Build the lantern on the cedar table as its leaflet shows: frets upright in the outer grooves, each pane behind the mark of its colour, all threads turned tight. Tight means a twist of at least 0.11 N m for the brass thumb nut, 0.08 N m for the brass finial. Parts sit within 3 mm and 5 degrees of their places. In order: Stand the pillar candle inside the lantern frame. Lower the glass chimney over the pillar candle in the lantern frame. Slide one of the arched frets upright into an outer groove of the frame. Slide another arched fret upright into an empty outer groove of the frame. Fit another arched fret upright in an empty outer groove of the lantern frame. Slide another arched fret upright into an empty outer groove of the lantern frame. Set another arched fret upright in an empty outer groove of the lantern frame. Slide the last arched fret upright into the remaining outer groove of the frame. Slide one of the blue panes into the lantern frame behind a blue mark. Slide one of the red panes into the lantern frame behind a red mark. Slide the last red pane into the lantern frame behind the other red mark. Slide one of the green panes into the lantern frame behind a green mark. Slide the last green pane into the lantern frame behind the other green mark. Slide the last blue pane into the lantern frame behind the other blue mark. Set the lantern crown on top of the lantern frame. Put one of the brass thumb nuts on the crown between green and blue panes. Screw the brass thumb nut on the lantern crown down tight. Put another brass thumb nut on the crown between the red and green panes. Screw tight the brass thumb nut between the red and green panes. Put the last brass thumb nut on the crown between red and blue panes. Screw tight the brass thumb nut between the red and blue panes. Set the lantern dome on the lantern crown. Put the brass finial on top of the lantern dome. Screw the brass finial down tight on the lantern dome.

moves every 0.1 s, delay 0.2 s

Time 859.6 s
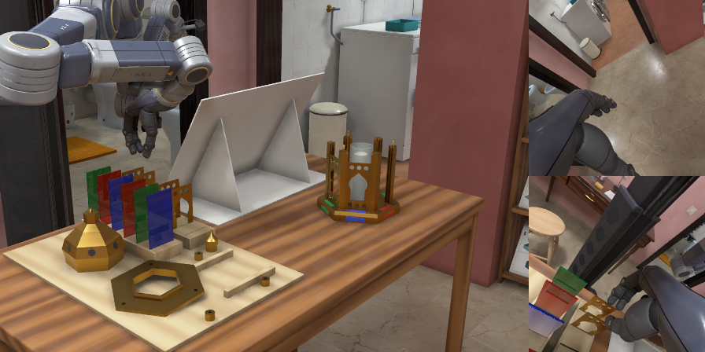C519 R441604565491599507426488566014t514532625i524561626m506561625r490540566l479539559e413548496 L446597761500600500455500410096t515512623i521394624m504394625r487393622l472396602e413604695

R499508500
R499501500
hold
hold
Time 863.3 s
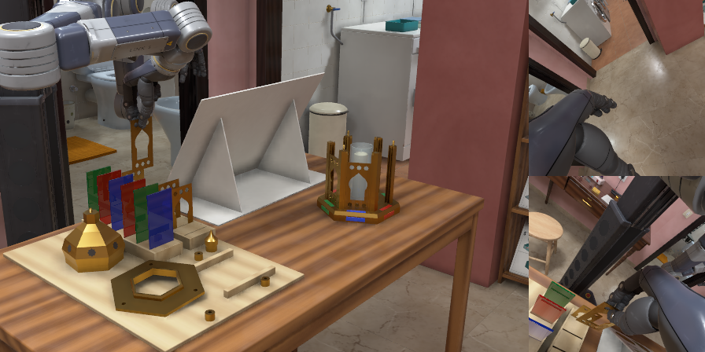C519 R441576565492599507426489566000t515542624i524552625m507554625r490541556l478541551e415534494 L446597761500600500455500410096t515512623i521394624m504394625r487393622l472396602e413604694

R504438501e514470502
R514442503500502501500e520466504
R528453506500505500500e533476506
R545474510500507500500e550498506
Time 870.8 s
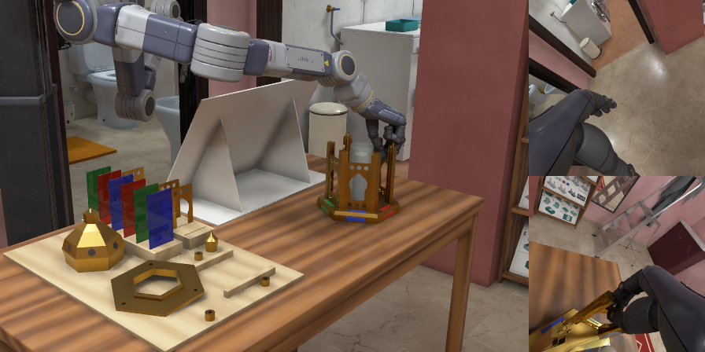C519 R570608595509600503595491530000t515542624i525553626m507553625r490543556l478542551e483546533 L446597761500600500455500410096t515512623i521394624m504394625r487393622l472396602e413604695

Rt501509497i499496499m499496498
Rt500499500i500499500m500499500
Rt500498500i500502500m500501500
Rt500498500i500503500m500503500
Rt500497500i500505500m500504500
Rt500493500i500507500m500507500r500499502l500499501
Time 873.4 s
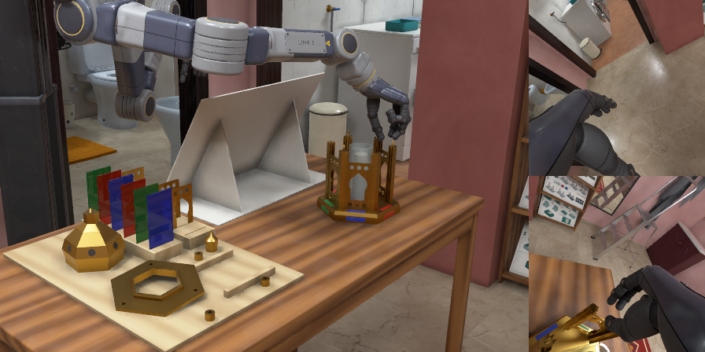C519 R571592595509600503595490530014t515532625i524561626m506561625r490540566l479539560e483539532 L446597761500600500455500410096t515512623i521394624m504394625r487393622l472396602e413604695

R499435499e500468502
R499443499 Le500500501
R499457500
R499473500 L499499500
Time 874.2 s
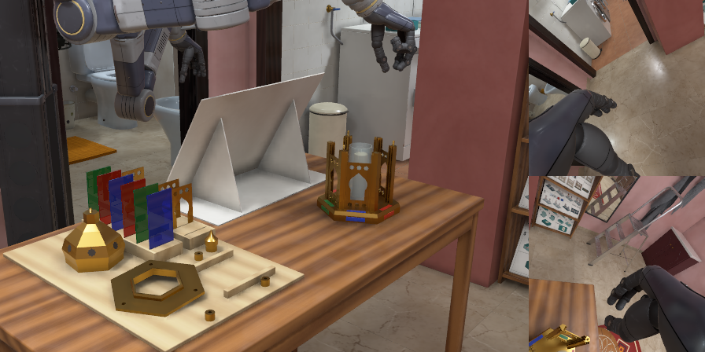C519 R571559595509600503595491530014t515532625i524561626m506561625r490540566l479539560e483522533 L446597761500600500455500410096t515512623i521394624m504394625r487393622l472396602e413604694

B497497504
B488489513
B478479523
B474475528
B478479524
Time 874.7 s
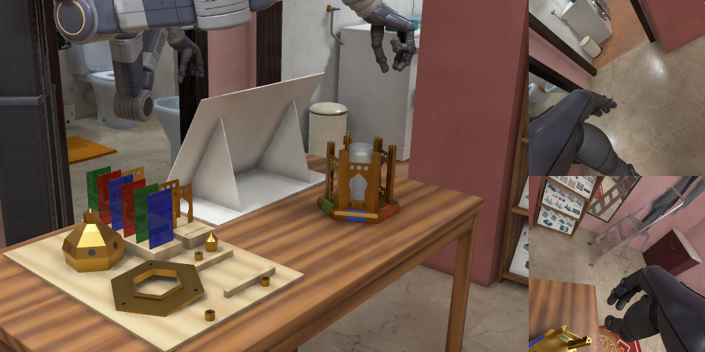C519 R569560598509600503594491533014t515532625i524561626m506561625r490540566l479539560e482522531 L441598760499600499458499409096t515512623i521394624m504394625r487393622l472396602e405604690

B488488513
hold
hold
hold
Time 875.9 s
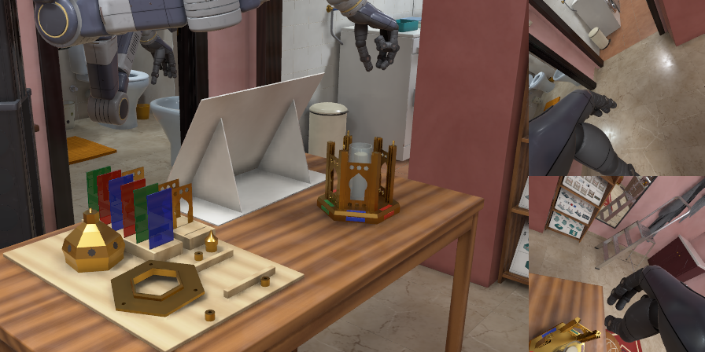C519 R563559598509600504592491538014t515532625i524561626m506561625r490540566l479539560e480522529 L425597754500600500463500407096t515512623i521394624m504394625r487393622l472396602e397604684

R464484491500494500500
R447498487500490500500e477499461
R439507485500489500500e472504457
R436510485500489500500e470508460
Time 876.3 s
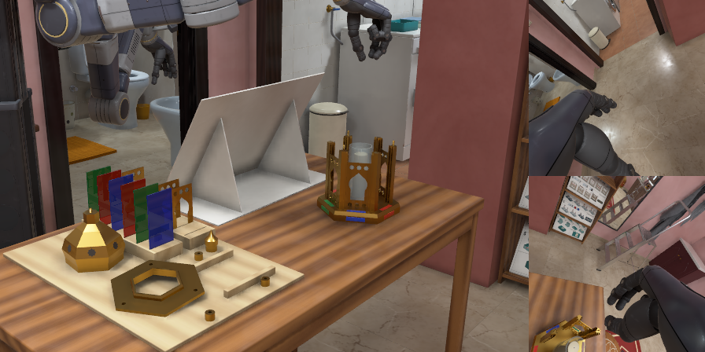C519 R552553596509600504589490544014t515532625i524561626m506561625r490540566l479539560e474520519 L425597754500600500463500407096t515512623i521394624m504394625r487393622l472396602e397604685

R436510486500487501500e468513462
R436510487500485501500e466515465
R436510487500483501500e464518468
R437511486501480501500e463524473
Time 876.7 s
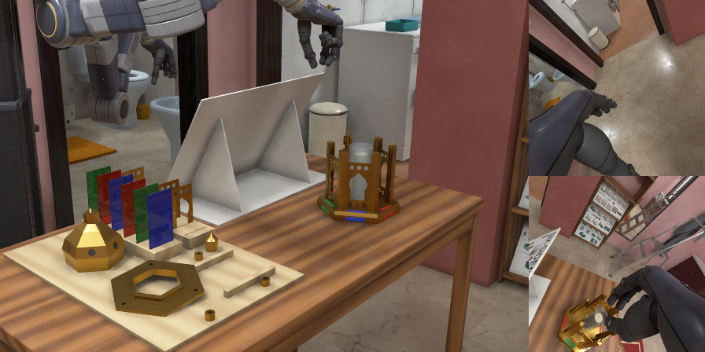C519 R525557590509599505580490559014t515532625i524561626m506561625r490540566l479539560e460524502 L425597753500600500463500407096t515512623i521394624m504394625r487393622l472396602e397604684

R437511486501476502500e461528475
R438510487500473501500e463531481
R441510487500470501500e466532487
R444510488500469501500
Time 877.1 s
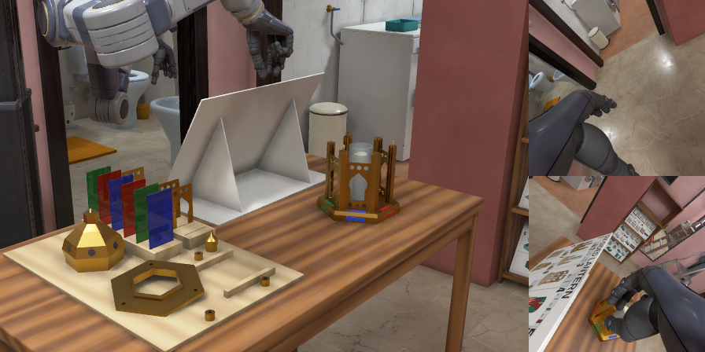C519 R498562585507599508558489581014t515532625i524561626m506561625r490540566l479539560e443535491 L425597753500600500463500407096t515512623i521394624m504394625r487393622l472396602e397604685

R447510489500469501500
R451509490500468501500
R454508491500468501500e489520501
R456508491500468501500e493515502
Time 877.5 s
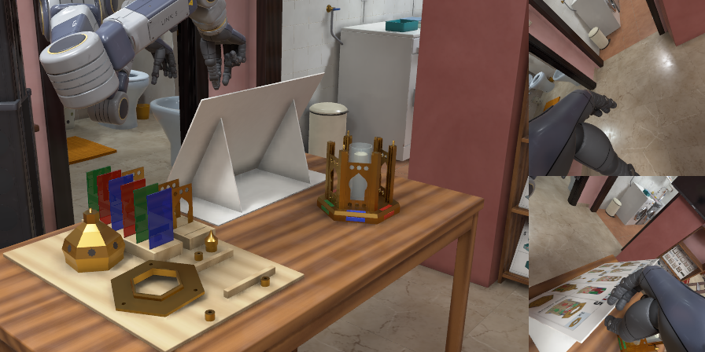C519 R474566580503599510517490598014t515532625i524561626m506561625r490540566l479539560e432549489 L425597753500600500463500407096t515512623i521394624m504394625r487393622l472396602e397604684

R456508491500467502500e496515502
R456508491500467502500e499512503
R456510491500468501500e500511504
R457515491500469501500e498514504
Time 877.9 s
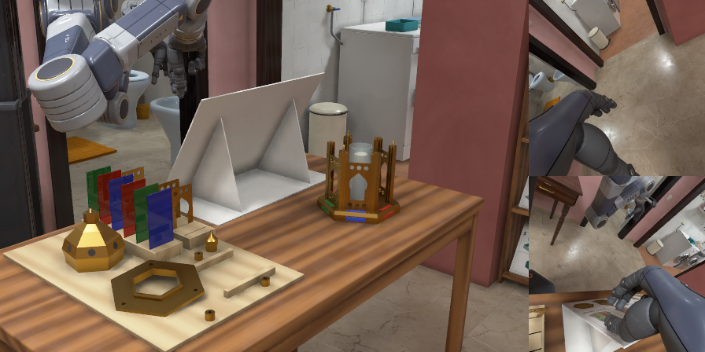C519 R455570576497599510469489595014t515532625i524561626m506561625r490540566l479539560e429555490 L425597753500600500463500407096t515512623i521394624m504394625r487393622l472396602e397604684

R461528492500471501500e493515504
R467542493500475501500e484511500
R479553496501485501500e476516503
R491556498501494500500e474520507
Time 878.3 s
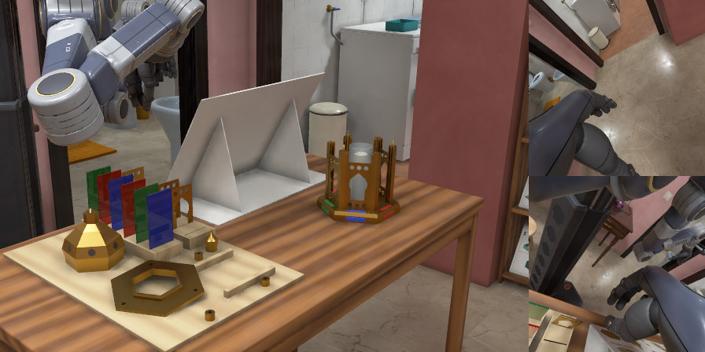C519 R438580572493599508432489572014t515532625i524561626m506561625r490540566l479539560e425561491 L425597754500600500463500407096t515512623i521394624m504394625r487393622l472396602e397604685

R497546499e481509503
R499532499e492494497
R499517499e499493498
hold
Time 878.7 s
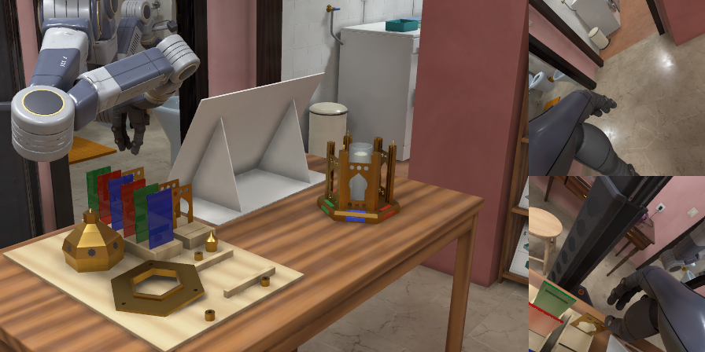C519 R434601571492599508425488566014t515532625i524561626m506561625r490540566l479539560e417564492 L425597753500600500463500407096t515512623i521394624m504394625r487393622l472396602e397604685

hold
hold
R499508500
R499516499499501500500
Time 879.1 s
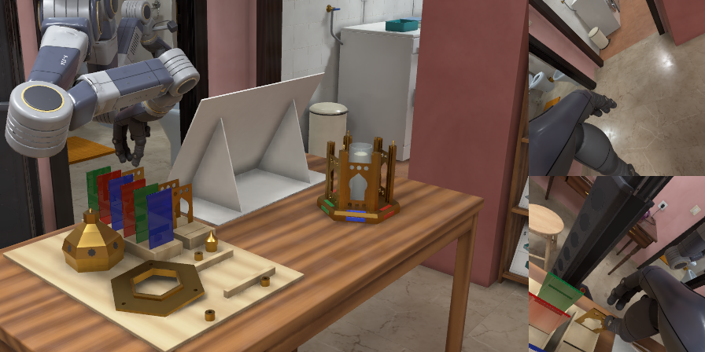C519 R434604571492599508425489566014t515532625i524561626m506561625r490540566l479539560e417564492 L425597753500600500463500407096t515512623i521394624m504394625r487393622l472396602e397604685

R500518499
R499515500500500500500
R499508500
hold
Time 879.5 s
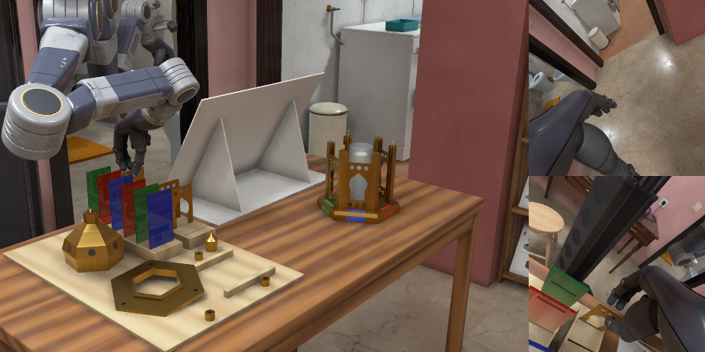C519 R434610571492599507426489566014t515532625i524561626m506561625r490540566l479539560e415566493 L425597753500600500463500407096t515512623i521394624m504394625r487393622l472396602e397604685

hold
Rt500505500i500494500m500496500
Rt500506500i500493500m500495500
R499500500t500506500i500493500m500495500
Rt500506500i500493499m500495500
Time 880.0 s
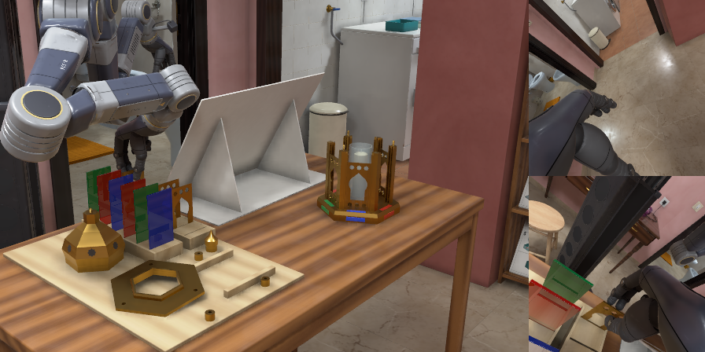C519 R434612571492599507426489566010t515534625i524558626m506560626r490540566l479539560e415566493 L425597754500600500463500407096t515512623i521394624m504394625r487393622l472396602e397604685

R499499500t500506500m500495500
R499491500t500503500i499498500m500495500
R499481500t501508497i498495498m500498498r500500499l500500499
R499464500t501514494i497492496m500496496r500500497l500500497
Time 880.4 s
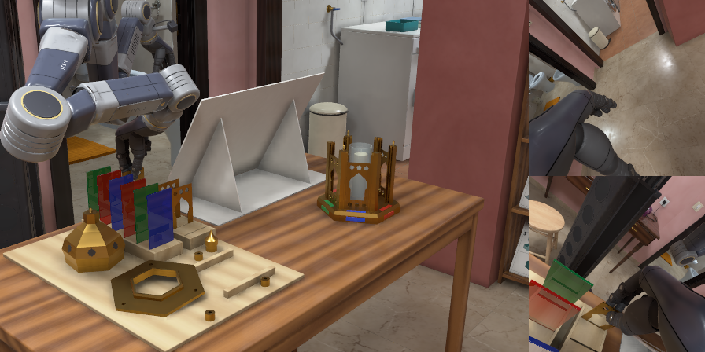C519 R434611571492599507426489566000t515539626i525553626m506554626r490540566l479539560e415566493 L425597753500600500463500407096t515512623i521394624m504394625r487393622l472396602e397604685

R499449500t502519492i497490496m499494496l501500497e516484494
R499441500m499493496r500500497e523478493
R499439500r500500497l501501498e527473494
R499437500l501500498e528468494
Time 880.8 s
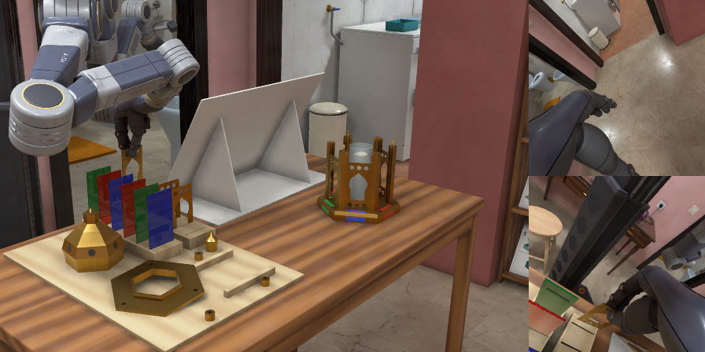C519 R434593571492599507426489566000t515541624i523552626m506554625r490540563l479539557e421559490 L425597753500600500463500407096t515512623i521394624m504394625r487393622l472396602e397604684

R500437501r500500497l500500498e529461496
R504438502m500493497r500500497l500500498e528456498
R510440504500502501500e527456502
R526451509500504501500r500501497l500501498e531463507
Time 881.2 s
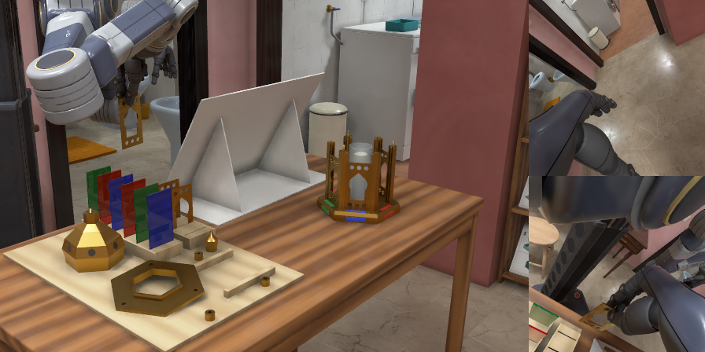C519 R435566571492599507426490566000t514541624i523552626m506554625r490540560l479540555e434543488 L425597753500600500463500407096t515512623i521394624m504394625r487393622l472396602e397604684

R543464514500506501500e535470513
R554476517500507500500e535477516
R558486518500508500500r499501499l500501498e533481519
R559490518500509500500e531486520
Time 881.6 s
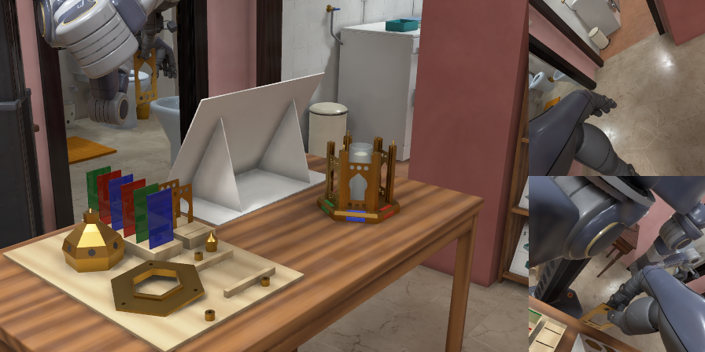C519 R449547576492599507430489571000t514541624i523552626m506554625r490541557l479541552e448529494 L425596754500600500463500407096t515512623i521394624m504394625r487393622l472396602e397604685

R559491518500510499500e529488521
R560492517500511498500r500501499e526489521
R560493516500513498500e524489522
R561494516500515499500e522488523
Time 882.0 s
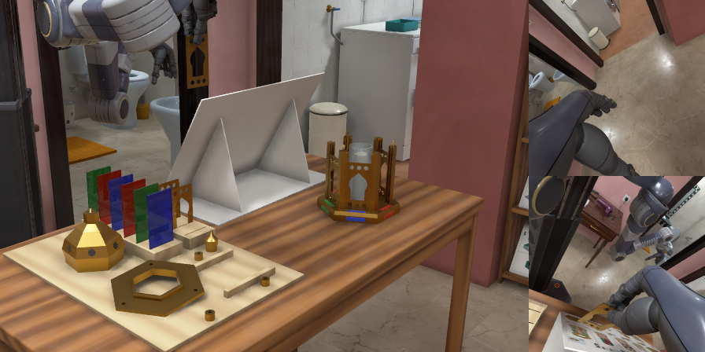C519 R475543584492599508441489580000t514541624i523552626m506554625r490542557l478542551e461523503 L425597754500600500463500407096t515512623i521394624m504394625r487393622l472396602e397604684

R561495516500517499500e521490524
R561495515500518498500e520491525
R561496514500519498500e518488526
R561496514499519498500e518489529
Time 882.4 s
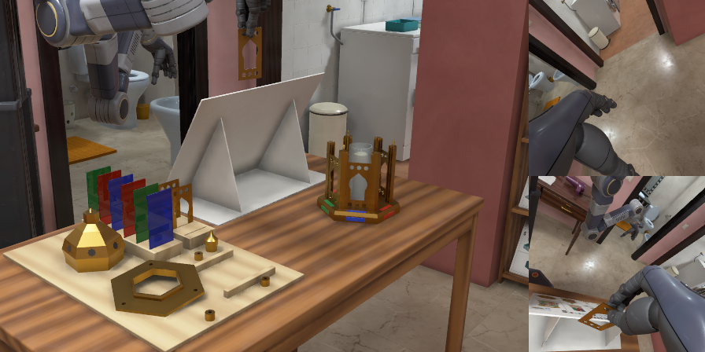C519 R501540591495599509460489591000t514541624i523552626m506554625r490542556l478542551e470519513 L425597754500600500463500407096t515512623i521394624m504394625r487393622l472396602e397604684

R561496514499520498500e519491533
R561496514500520499500e519492537
R561497514500520499500e518492542
R560501514499520498500e517495546
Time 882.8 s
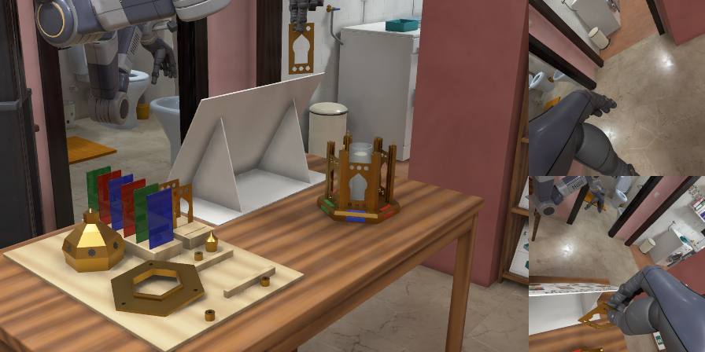C519 R528539597498600510487490599000t514541624i523552626m506554625r490542556l478542551e478514528 L425597754500600500463500407096t515512623i521394624m504394625r487393622l472396602e397604685

R556508512499518498500e515500550
R542527509499514498500e511510534
R528547505499510498500e508522513
R514558500e505530496
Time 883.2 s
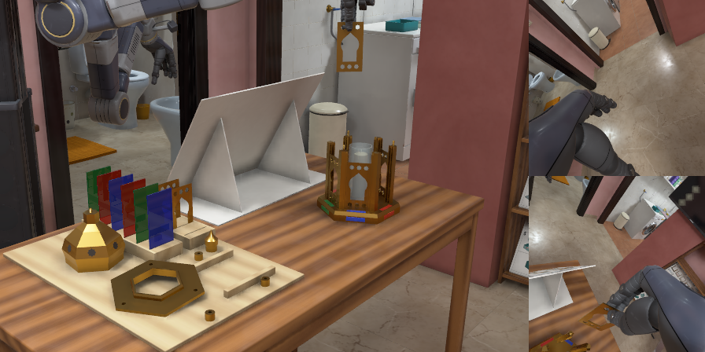C519 R553541604501600509513491599000t514541624i523552626m506554625r490542556l478542551e484515546 L425597754500600500463500407096t515512623i521394624m504394625r487393622l472396602e397604684

R504560497e502531488
R500549496
R499534499
R498517500
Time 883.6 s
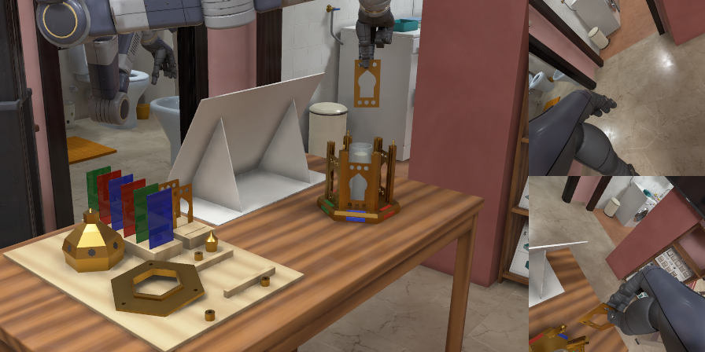C519 R558565605502600508519491598000t514541624i523552626m506554625r490542556l478542551e486527543 L425597754500600500463500407096t515512623i521394624m504394625r487393622l472396602e397604684

R498505500
hold
hold
hold
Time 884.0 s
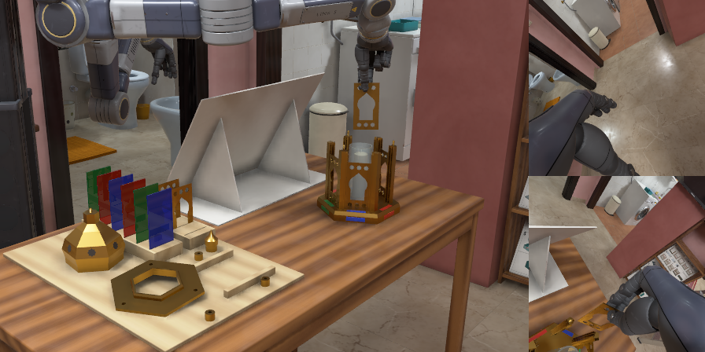C519 R558572605503600508519491598000t514541624i523552626m506554625r490542556l478542551e486529542 L425597754500600500463500407096t515512623i521394624m504394625r487393622l472396602e397604684

hold
R498499499
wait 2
R498500498501505501500
R497501498501509503500
